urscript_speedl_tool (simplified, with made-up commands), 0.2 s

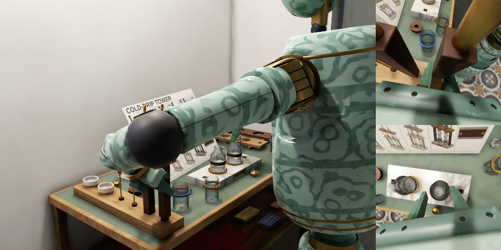R 167 431 1350, -32 94 12, 34 0 94, 50. L -67 446 938, 46 71 53, 75 1 -66, 23. Base. Camera 564, 0 27 96, 100 2 0

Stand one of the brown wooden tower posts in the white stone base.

right: speedl(in_tool([0.046, 0.028, -0.151, -0.01, -0.03, 0.02]), a=5)
right: rq_move(138)
left: speedl(in_tool([0.083, 0.020, -0.070, 0.00, 0.00, 0.00]), a=5)
left: rq_move(255)
set_base([0.000, 0.000, 0.00])
